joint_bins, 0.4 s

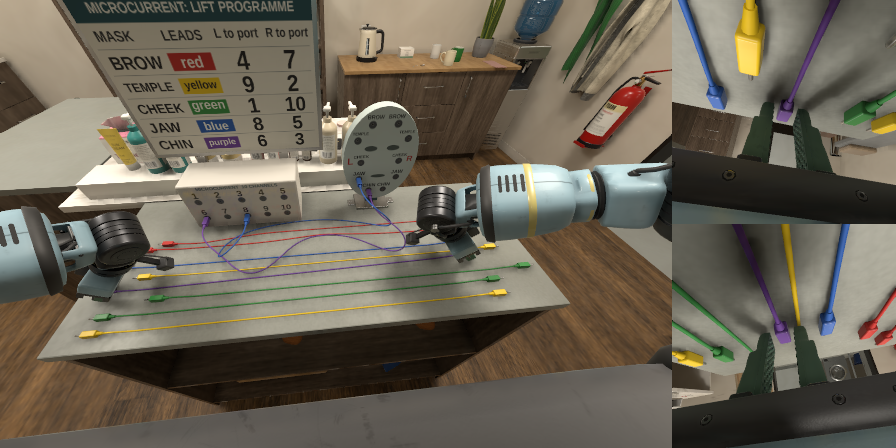R joints 117 42 -122 104 -112 98 -27, 475 -365 20, 3 -64 -77, 100 4 1, 21. L joints 116 58 -121 105 61 -96 143, 452 476 17, -2 64 -76, -100 -2 1, 21. Torso joints 455. Base. Camera 163 -8 486, 68 -7 -73, -10 -100 0

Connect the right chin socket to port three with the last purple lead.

128 128 128 128 128 128 128 0 128 128 128 128 128 128 128 0 128 128 128 128
